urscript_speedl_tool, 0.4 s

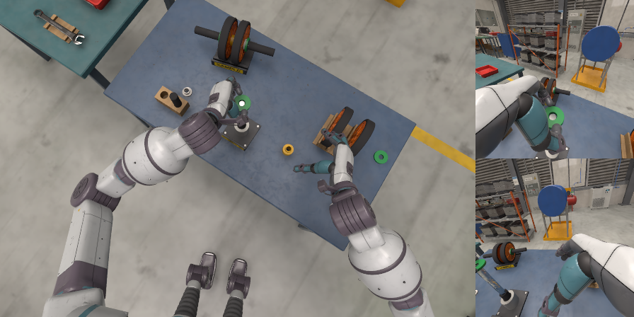R 218 845 179, -48 78 40, 64 0 77, 119, tips 21 -14 152, 30 130 154, 6 130 155. L 6 845 334, 51 85 13, 22 1 -97, 29, tips 25 -24 135, 24 -92 136, 8 -56 79. Camera 1154, -1 98 18, 100 1 0

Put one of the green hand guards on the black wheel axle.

speedl(in_tool([0.000, 0.000, 0.000, 0.00, 0.00, 0.00]), a=5) # right
rq_move(0) # right
set_thumb([0.000, 0.000, 0.000]) # right
set_index([0.000, 0.000, 0.000]) # right
set_middle([0.000, 0.000, 0.000]) # right
speedl(in_tool([-0.006, 0.000, 0.010, 0.00, 0.00, 0.00]), a=5) # left
rq_move(224) # left
set_thumb([0.000, 0.000, 0.000]) # left
set_index([0.000, 0.000, 0.000]) # left
set_middle([0.000, 0.000, 0.000]) # left
